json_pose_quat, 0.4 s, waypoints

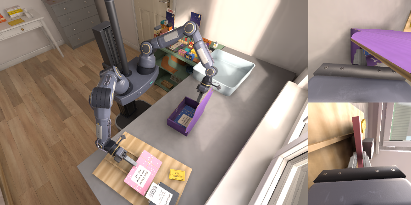R 489 -493 68, 93 11 -34, 34 4 94, 16. L 569 116 90, 0 -50 -87, -1 -87 50, 0. Base. Camera 773 -610 953, -41 47 -78, 79 61 -5
{"right": {"position": [0.489, -0.493, 0.068], "rotation": [0.381, 0.545, 0.611, 0.430], "gripper": 0.016}, "left": {"position": [0.569, 0.116, 0.090], "rotation": [0.260, 0.966, -0.003, 0.000], "gripper": 0.000}, "base": [0.000, 0.000, 0.000]}

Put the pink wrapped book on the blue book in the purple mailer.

{"right": {"position": [0.489, -0.492, 0.091], "rotation": [0.379, 0.546, 0.612, 0.428], "gripper": 0.000}, "left": {"position": [0.569, 0.116, 0.087], "rotation": [0.259, 0.966, -0.003, -0.001]}}
